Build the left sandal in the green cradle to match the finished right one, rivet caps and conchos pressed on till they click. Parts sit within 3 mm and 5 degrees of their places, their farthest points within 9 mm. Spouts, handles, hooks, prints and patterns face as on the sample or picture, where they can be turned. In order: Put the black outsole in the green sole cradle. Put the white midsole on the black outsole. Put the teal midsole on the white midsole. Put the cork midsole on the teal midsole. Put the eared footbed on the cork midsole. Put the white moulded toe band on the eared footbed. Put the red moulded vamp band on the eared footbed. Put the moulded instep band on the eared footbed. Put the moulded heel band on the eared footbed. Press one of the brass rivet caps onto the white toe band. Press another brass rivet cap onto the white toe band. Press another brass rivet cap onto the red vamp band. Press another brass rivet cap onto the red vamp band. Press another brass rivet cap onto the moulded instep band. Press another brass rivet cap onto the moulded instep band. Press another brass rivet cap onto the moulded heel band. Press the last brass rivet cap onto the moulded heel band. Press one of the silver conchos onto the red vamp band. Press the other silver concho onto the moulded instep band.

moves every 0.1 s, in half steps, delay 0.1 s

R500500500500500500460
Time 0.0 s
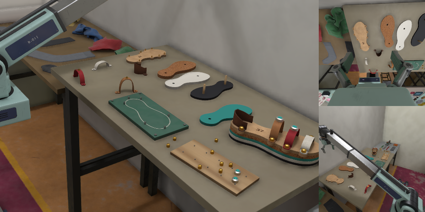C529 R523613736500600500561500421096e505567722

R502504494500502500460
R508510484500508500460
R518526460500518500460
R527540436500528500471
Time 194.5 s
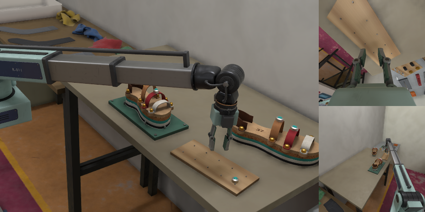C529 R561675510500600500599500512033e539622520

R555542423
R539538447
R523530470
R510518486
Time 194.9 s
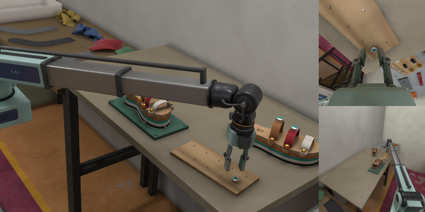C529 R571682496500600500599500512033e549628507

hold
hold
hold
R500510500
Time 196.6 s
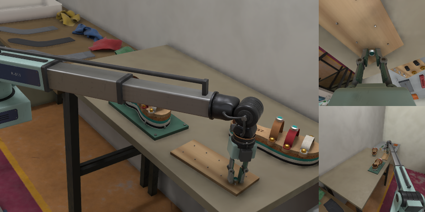C529 R573690494500600499599500512020e550636505

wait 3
R498488502
R492476510
R477462532
R457456559
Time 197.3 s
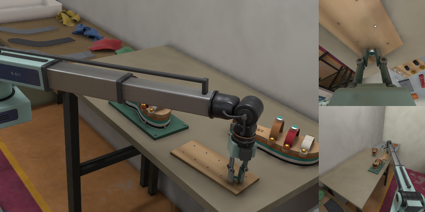C529 R572689494500600499599500512019e550635506

R441452583
R432454597
R428454601
R426456601
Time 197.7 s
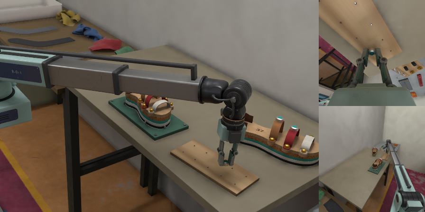C529 R564681506500600499599500512019e541628517

R424458603502500502500
R426460603
R426460603
R426460603
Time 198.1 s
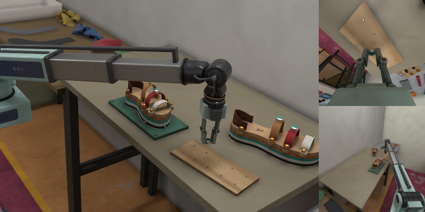C529 R553675522500600499599500512019e528621533

R426460603
R426460603
R426462603
R426462605
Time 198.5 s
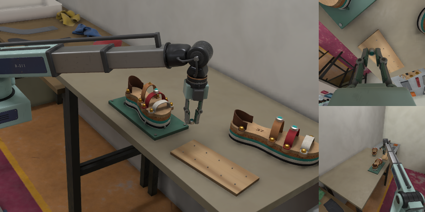C529 R538667542500600499599500512019e515616550

R424464605
R426464605
R424466603
R426466605
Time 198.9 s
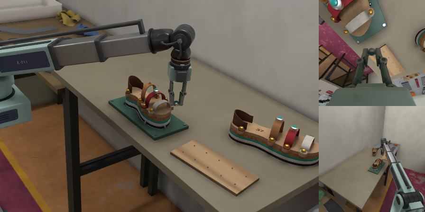C529 R525660560500600499599500512019e502611566

R424468605
R426472603
R432478595
R439488581
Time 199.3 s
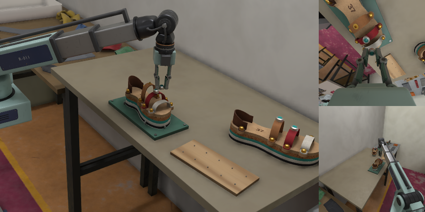C529 R512655578500600499599500512019e489606582

R457498559
R473508536
R488510518
hold
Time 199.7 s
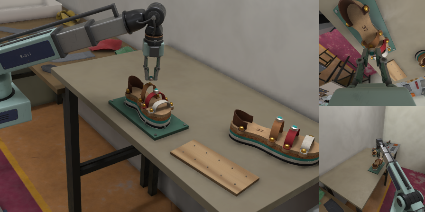C529 R504653589500600499599500512019e481606592

hold
hold
hold
R500506498
R502510498500500498500
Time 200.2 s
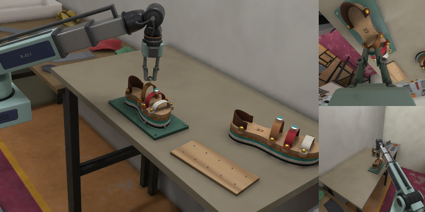C529 R503654590499600500599501512019e480607593

R502516498
R500518500
R500520500
R500518500
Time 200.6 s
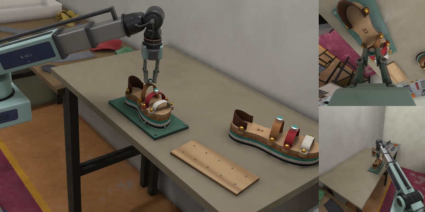C529 R504657590500600500599500512019e480609593

R500514500
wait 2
R500506500
R500502500
hold
R500502500500500500510
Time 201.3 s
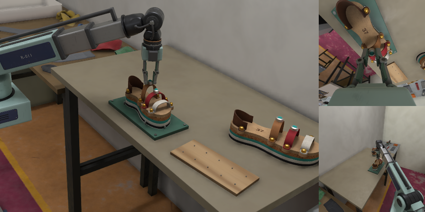C529 R504658590500600500599500512019e480610593

R500502500500500500509
hold
hold
R500496500
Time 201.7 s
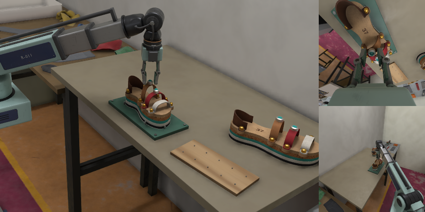C529 R504658590500600500599500512029e480610593

R500488500
R502476500
R506454500
R516438498
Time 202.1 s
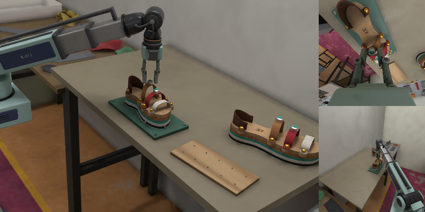C529 R504656590500600500599500512029e480608593

R538432495
R560440493500500500531
R580454493
R588468490
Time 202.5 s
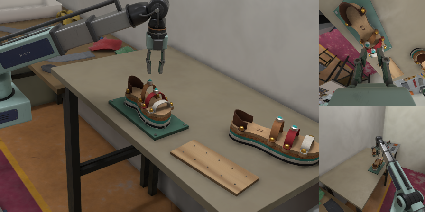C529 R509646589500600500599500512029e486599592

R586478491
R578486491
R558492493
R540496497
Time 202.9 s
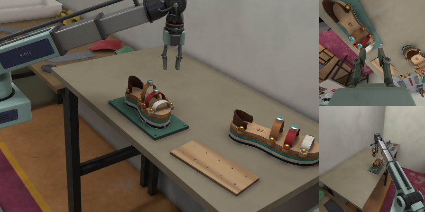C529 R522641588500600500599500512033e500594590

R520498500
hold
R502500500
hold
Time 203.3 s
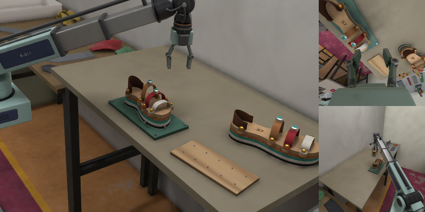C529 R529640587500600500599500512060e505593590

hold
hold
hold
hold
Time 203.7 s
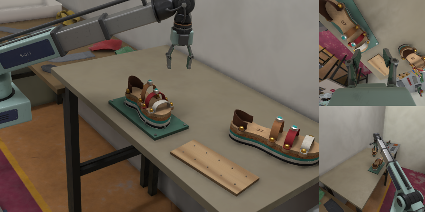C529 R529640587500600500599500512060e505593590

hold
hold
hold
hold
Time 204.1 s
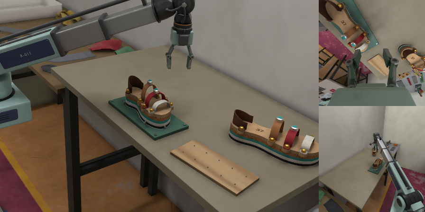C529 R529640587500600500599500512060e505593590

done
